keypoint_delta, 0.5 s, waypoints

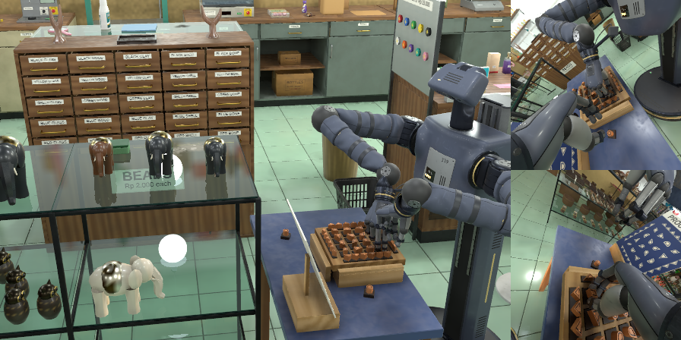R 390 962 1591, 1 100 -5, -38 -4 -93, 8, tips 14 35 125, 24 61 126, 6 56 125, -10 43 56, -22 42 50. L 386 848 1436, 0 100 0, 25 0 -97, 19, tips 15 -30 124, 23 -64 125, 6 -64 125, -10 -40 66, -22 -39 59. Camera 1828, 0 41 91, 100 0 0

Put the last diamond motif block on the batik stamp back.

R494476511503500508496499491t500496500i500502499m500507500r500498507l500498505 L500500500t500500500i500500500m500500500r500500500l500500500
